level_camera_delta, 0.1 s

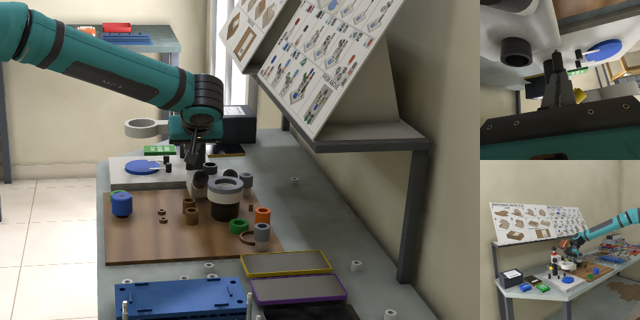R -89 544 1507, -13 71 69, -98 0 -19, 5. Camera 637, 1 35 94, 100 -4 0

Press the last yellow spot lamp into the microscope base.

R500501500500500500495
